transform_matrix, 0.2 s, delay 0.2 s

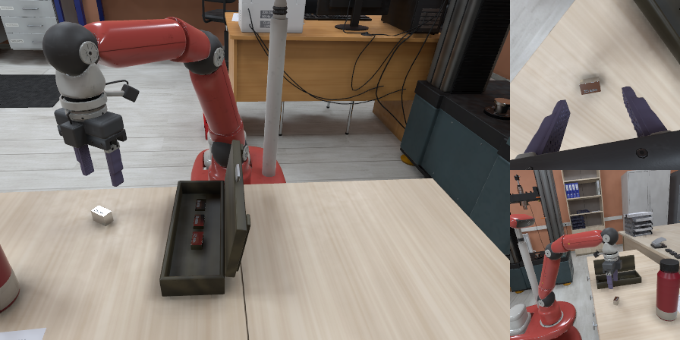R 484 -258 110, 0 1 -100, 54 84 1, 64. Camera 1061 -51 480, -83 11 -54, 11 99 4
matrix: -0.841 0.541 0.001 0.484 0.541 0.841 0.007 -0.258 0.003 0.007 -1.000 0.110; gripper: 0.064

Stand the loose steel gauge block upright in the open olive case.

matrix: -0.822 0.570 0.004 0.489 0.570 0.822 0.000 -0.275 -0.003 0.003 -1.000 0.076
